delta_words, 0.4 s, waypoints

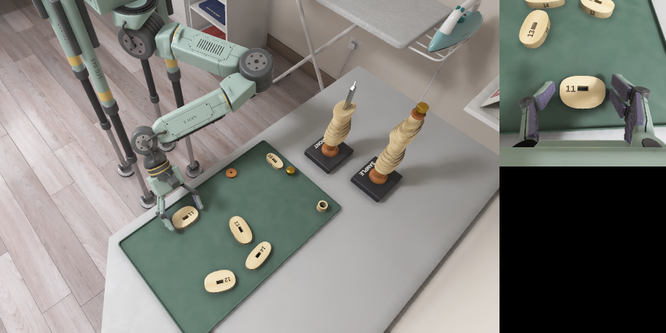R -156 909 439, 39 77 -51, -76 -4 -65, 92. Base. Camera 937, 3 83 56, 100 -4 0

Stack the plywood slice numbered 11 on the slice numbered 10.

R right 0 close 23 B500500500
